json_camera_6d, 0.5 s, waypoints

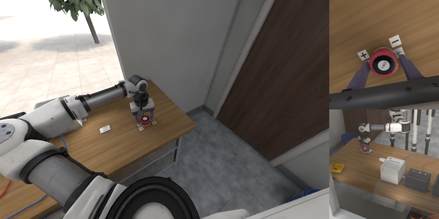R -110 54 615, 1 72 70, -94 24 -24, 67. Base. Camera 497, 0 -71 -70
{"arm": {"position": [-0.110, 0.054, 0.615], "rotation": [0.344, 0.653, -0.675, -0.939, 0.244, -0.242], "gripper": 0.067}, "base": [0.000, 0.000, 0.000]}

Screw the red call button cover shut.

{"arm": {"position": [-0.110, 0.054, 0.615], "rotation": [0.349, 0.653, -0.673, -0.937, 0.248, -0.245], "gripper": 0.044}, "base": [0.000, 0.000, 0.000]}
